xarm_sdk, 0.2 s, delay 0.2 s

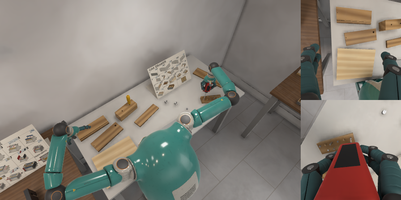R 249 -680 189, -2 0 -100, 70 71 -2, 35, tips 0 -27 145, 12 24 146, -12 26 146. L 421 331 331, 27 -22 -94, -3 -97 22, 126, tips 0 75 145, 12 -74 147, -12 -74 147. Base. Camera -286 298 1403, 48 -36 -80, -61 -79 -2
right.set_servo_cartesian([248.9, -679.5, 189.3, -179.1, -0.7, 135.5])
right.set_gripper_position(236)
right.move_thumb(0.0, -27.1, 144.6)
right.move_index(11.5, 24.2, 146.0)
right.move_middle(-11.5, 25.9, 146.1)
left.set_servo_cartesian([421.0, 330.9, 331.4, 166.5, -15.8, 1.8])
left.set_gripper_position(850)
left.move_thumb(0.0, 75.1, 145.4)
left.move_index(11.5, -74.0, 146.6)
left.move_middle(-11.5, -74.0, 146.6)
base.move(0.0, 0.0, 0.0)

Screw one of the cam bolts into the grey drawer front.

right.set_servo_cartesian([248.8, -680.0, 194.5, -179.1, -0.8, 135.5])
right.set_gripper_position(136)
right.move_thumb(0.0, 16.5, 119.8)
right.move_index(11.5, -8.8, 131.1)
right.move_middle(-11.5, -9.1, 131.2)
left.set_servo_cartesian([421.2, 330.2, 331.8, 166.6, -15.8, 1.8])
